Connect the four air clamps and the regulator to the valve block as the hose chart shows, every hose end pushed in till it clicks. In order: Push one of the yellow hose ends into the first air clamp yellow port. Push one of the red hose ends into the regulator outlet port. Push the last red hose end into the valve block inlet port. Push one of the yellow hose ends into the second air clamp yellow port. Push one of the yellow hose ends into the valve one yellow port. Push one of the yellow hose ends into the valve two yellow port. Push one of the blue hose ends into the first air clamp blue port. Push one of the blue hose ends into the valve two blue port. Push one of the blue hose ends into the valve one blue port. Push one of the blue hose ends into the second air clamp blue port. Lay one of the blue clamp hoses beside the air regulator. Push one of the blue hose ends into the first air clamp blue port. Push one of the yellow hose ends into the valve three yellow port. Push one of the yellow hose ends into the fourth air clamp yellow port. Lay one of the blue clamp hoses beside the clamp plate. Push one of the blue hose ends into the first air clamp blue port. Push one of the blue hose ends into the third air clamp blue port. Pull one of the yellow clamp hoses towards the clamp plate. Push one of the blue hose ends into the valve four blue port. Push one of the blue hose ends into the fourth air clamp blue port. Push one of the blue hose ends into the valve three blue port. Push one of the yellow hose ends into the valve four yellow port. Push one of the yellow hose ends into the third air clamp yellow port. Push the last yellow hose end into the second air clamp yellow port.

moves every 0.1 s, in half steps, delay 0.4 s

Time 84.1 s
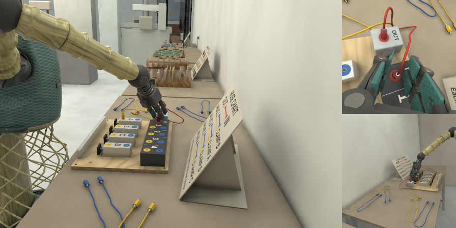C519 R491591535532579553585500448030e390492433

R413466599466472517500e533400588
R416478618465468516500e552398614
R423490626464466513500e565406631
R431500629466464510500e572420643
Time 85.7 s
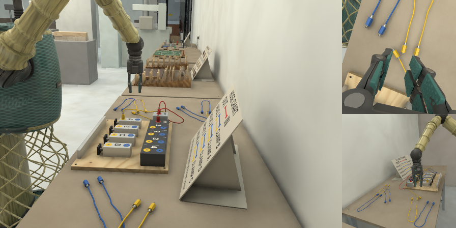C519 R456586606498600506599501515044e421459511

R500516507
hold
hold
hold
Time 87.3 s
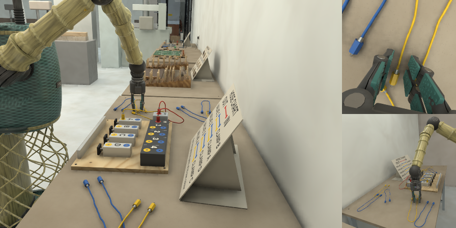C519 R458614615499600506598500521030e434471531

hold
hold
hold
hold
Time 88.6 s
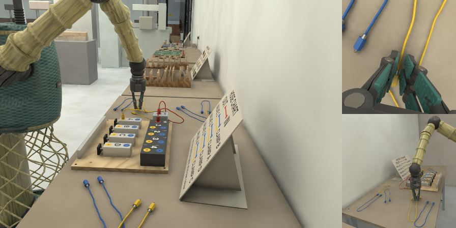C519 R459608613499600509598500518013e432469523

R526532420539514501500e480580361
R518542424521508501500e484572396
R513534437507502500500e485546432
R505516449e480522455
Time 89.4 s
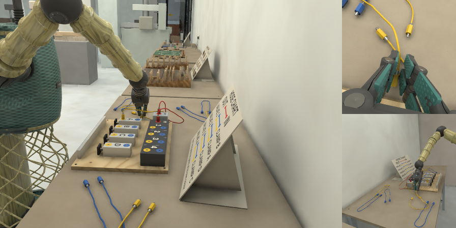C519 R468608581501582557600500498013e421487465

R499486483e486486496
R500476493e487484499
R498460492496498500500e478480494
R492432479496496500500
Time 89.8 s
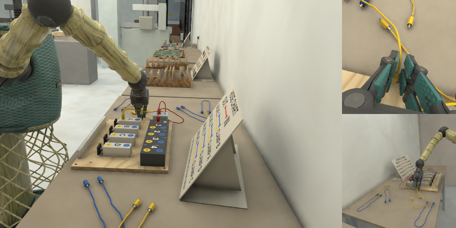C519 R468606574501582558600500498014e416489457

R484414469497492501500
R478402459500490500500
R476404448500488500500
R471414436499486502500
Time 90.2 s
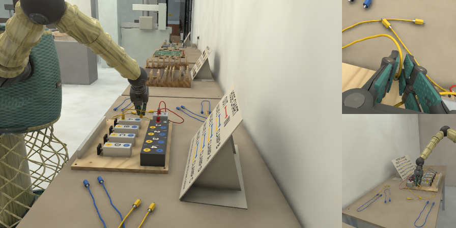C519 R468600571501582557600500498012e412487454

R465432423499484502500e423540423
R459458409499484502500e423562415
R457486401501484503500e425564424
R460510408501484503500e432562435
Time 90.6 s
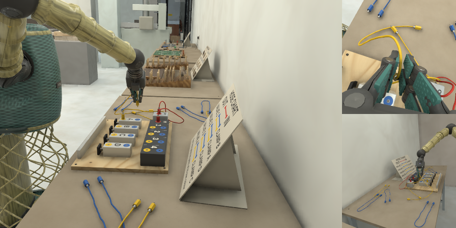C519 R463578560498583556600499505012e393484440

R465530423499488502500e446560450
R476546443497490501500e467550466
R484556462
R490560475497496501500
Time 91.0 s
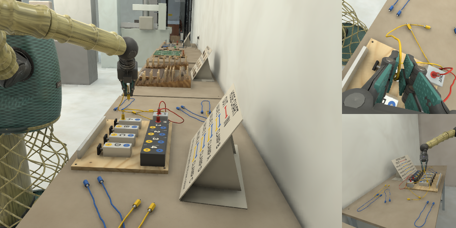C519 R456571543492582556599499515012e380494427

R492554483
R493538489500498500500
R495524492
hold
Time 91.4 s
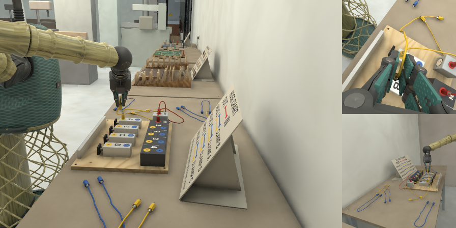C519 R450580530488582555598500522012e371506418

hold
hold
hold
R502508501494500499500
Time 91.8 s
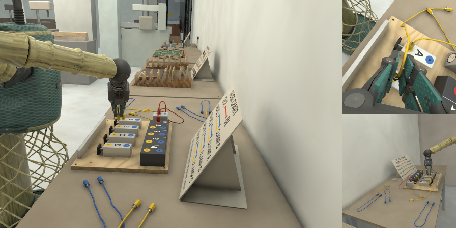C519 R449589527487583555597500524012e371510417

R502516501490500496500
R502518501492500498500
R500514500
R498514499
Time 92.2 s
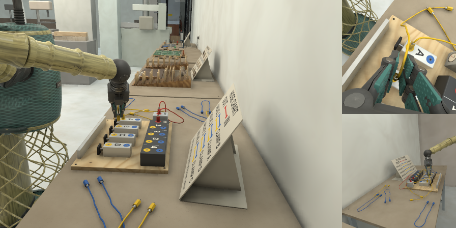C519 R449589527487583555597500524012e371510417

R500514500498500499500
R499516502496500500500
R500520504494500499500
R500524504494500499500
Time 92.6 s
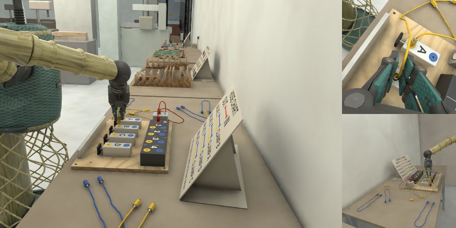C519 R449592527488585550597500524012e373507418

R501526503
R501518498508500502500
R501514494517500503500
R500508496511500502500
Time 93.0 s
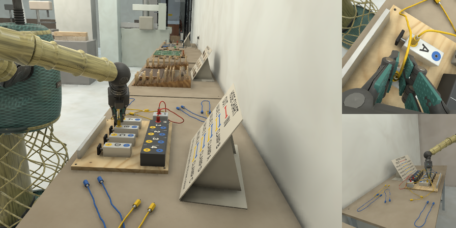C519 R449595527488587548597500523012e374506419

R500504500500500500500
R501500503493500500500
R501496503494500499500
hold
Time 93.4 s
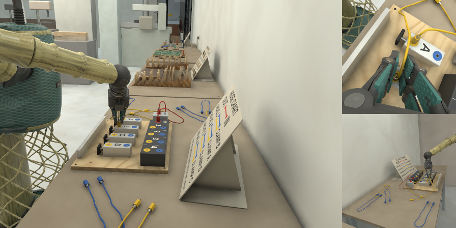C519 R449596526488585552597500524012e373509418

R500494500
hold
hold
R500506500
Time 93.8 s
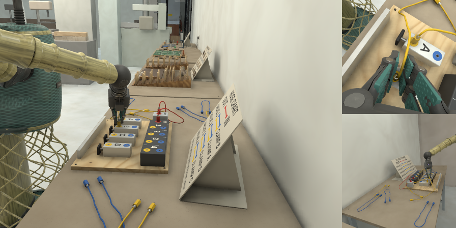C519 R449596526487586550597500524012e374508418

R500516500
R502518501
hold
R500512500
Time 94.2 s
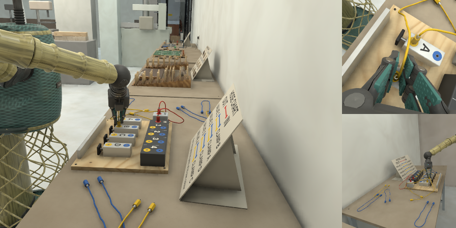C519 R449596526488586550597500523012e374508418

R500506500500500500513e499510497
R500504500
hold
hold
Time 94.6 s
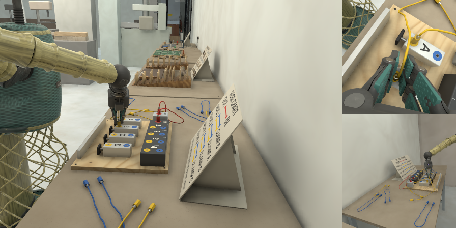C519 R449596526488586550597500523012e374507419

R500496500500500500505
R502484492
R505466484
R513444475498496499500
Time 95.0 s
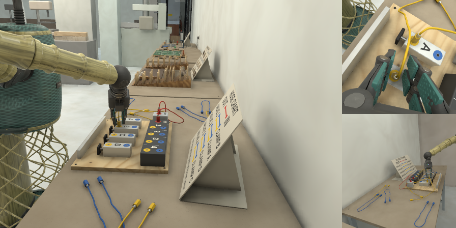C519 R449596526488586550597500523025e374508418

R524430477494488499500
R538436511488476497500
R550448549484464495500
R553462575481456493500
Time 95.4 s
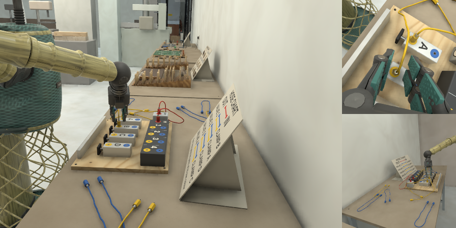C519 R450591524488586550597500524030e372509417

R550472591480450490500e612426604
R544478600482446487500e610438612
R543490606483440485500e605448616
R539498613485436482500
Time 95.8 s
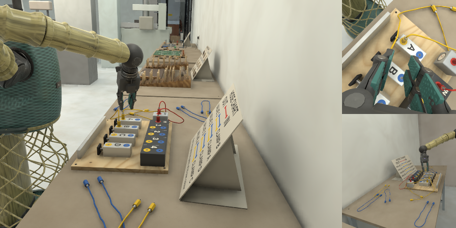C519 R459579528482590539590500543030e380497425

R529500621488434481500
R519500622492434483500
R508502622496434484500e566488603
R498504623499434486500e558496594
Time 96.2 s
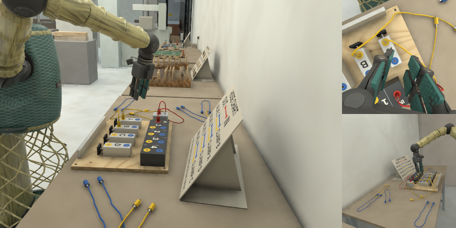C519 R468575549479596517564501577030e404483450

R490506620501434487500e551500590
R483512616500438488500e547504588
R482532602502448492500
R482552583503458495524
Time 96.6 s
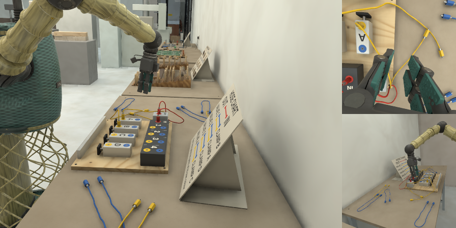C519 R472576579486599501513501599030e424477480

R484570561502470497500
R487576544504480498500
R488576535503486499500e533538534
R488570530503488499500e529536534
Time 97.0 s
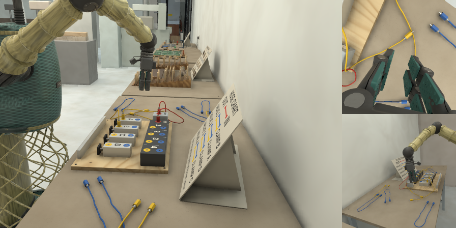C519 R468581600492600497477501597030e432478495

R491554523501492498500e521526527
R493532515501494498500
R496514507
hold
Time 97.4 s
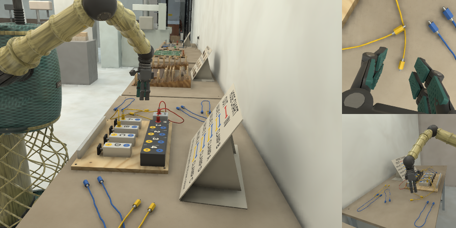C519 R465598610494600497461500592054e441487508

hold
hold
R500510500500500500476
R498524499
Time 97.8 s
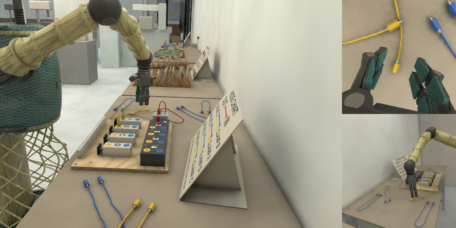C519 R464603612494600497458500591054e443489511

R497536498
R497540498500498500500
R498534499
R500526500
R500518500
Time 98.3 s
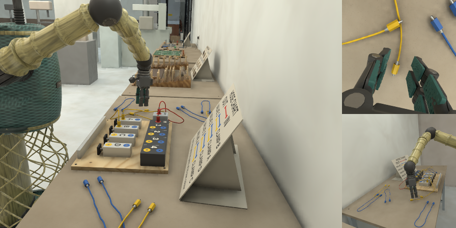C519 R464606612494600497458500591030e444490512

R500512500
hold
hold
R500500500500500500478
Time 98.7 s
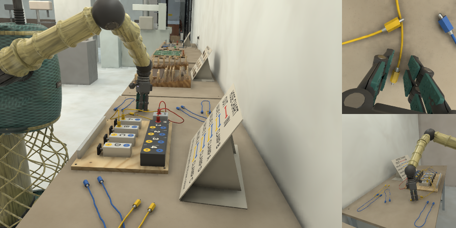C519 R464613612494600497458500591030e446493513

hold
hold
hold
hold
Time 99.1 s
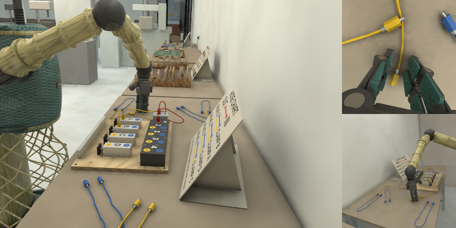C519 R464614612494600497458500591030e446493513

hold
R498486499500502500500e497498493
R498470496500508500500e491488488
R492456486499528502500e482472480
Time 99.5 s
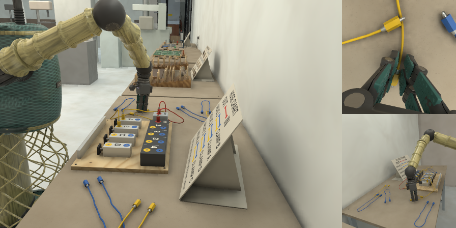C519 R464614612494600497458500591013e446494513

R485452474499552506500e475462473
R484458469498564511500e473466467
R487468471498568515500e478478463
R491478473500568519500e485492460
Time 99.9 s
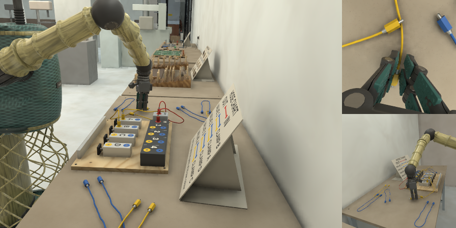C519 R464610611494600498462500593013e445492512

R493484477503568523500e489502453
R495488478507568523500e488510443
R496492476511566523500
R498496476514566523500
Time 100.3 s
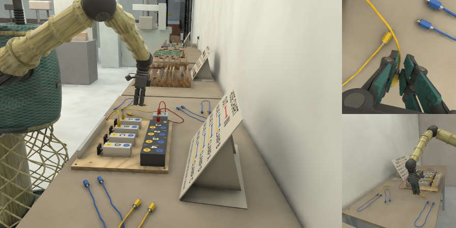C519 R461602605485599501509500600013e440485505

R497498475517566522500
R496502472521564520500
R495506466523562516500
R490520452520556513500
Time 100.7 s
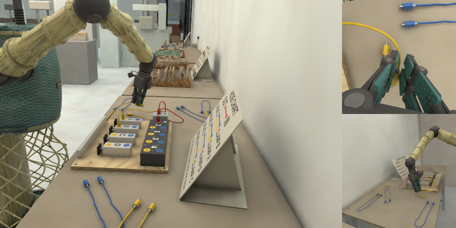C519 R460600599473594521562500579013e436488489

R486532442518546509500
R488536439511526505500
R494532440
R504518448
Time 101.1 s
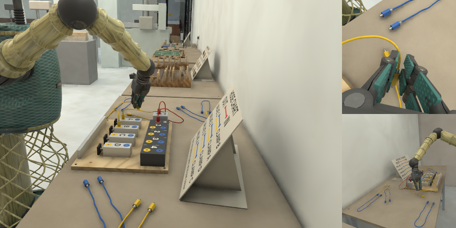C519 R459601593476586545588500547013e430491475

R511502460498500499500e479512466
R511488467
R510484469496500500500
R509486473
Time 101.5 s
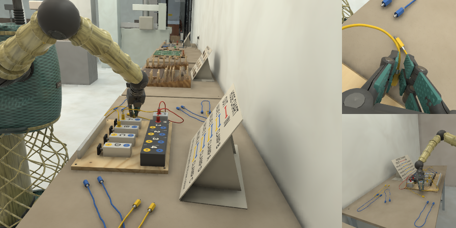C519 R457608580481582554595500532013e422497458

R505488484
R501480494
R502466492497502501495
R514444469497516501500
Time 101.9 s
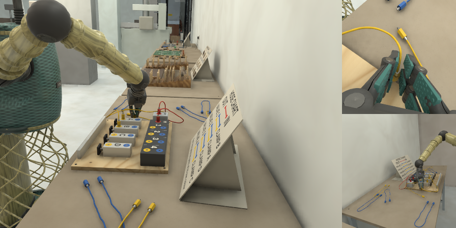C519 R459606573482582554595499532013e418499451

R529428445498530499500
R544428421500540500500
R553442406500548500500
R559464396500554500500e419482453
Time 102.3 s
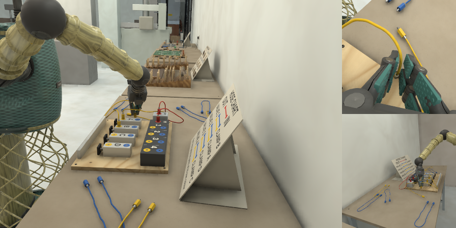C519 R460600570483583554595500530012e415497450

R562480390497554501500e429484463
R561492392497554501500
R559500396497550501500
R549506413498542499500
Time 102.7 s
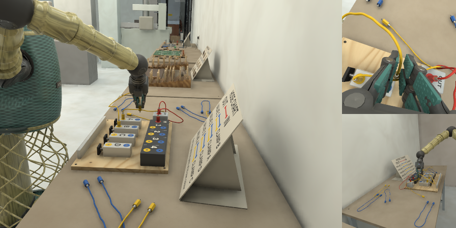C519 R470586552501582557600500498012e398490440

R540508431498534499500
R525510455498522499500
R515508476497512501500
R505504491497506501500
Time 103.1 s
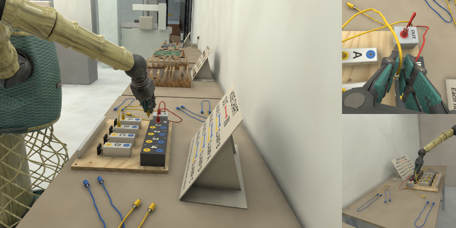C519 R483585529521582553592501461012e385488433

R501500498498502499500
hold
hold
hold
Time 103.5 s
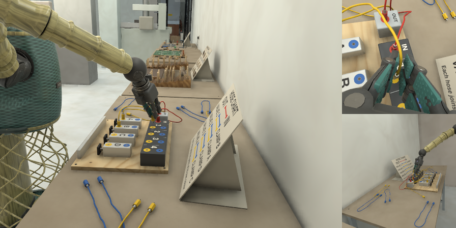C519 R487587520528583548586501448012e382485433

R501500503
hold
R498504496504500498500
R495510492508500495500
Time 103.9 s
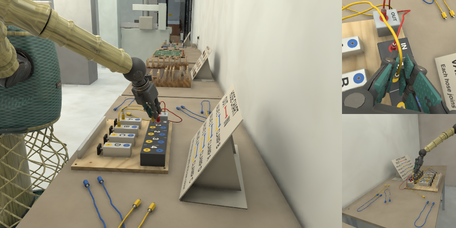C519 R487587520529583548585500448012e381484433

R496514491
R499514495504500498500
R499514502
R498514503
